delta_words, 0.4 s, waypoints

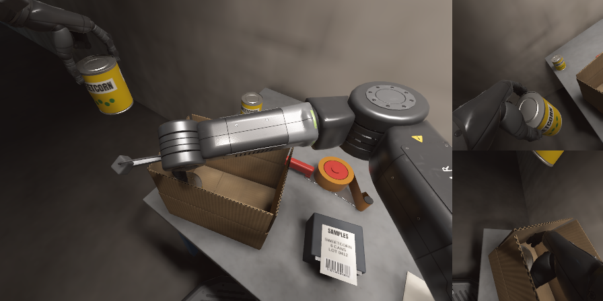R -106 452 281, 4 99 -13, -29 14 95, 89, tips 15 -5 125, 23 99 125, 6 99 125, -10 43 56, -22 42 51. L -290 231 438, 5 100 7, -50 9 -86, 79, tips 15 1 125, 23 -93 126, 6 -93 126, -10 -43 56, -22 -42 51. Base. Head 5 47. Camera 598, 0 77 64, 100 0 0

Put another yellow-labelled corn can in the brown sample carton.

R right 8 up 95 away 2 tipnear 1 open 2t500499501i500500500m500500500r500498507l500498505 L up 5 near 1 tipaway 0 close 14t502469498i499517500m500513499r500500500l501500500 B500500500 E496500
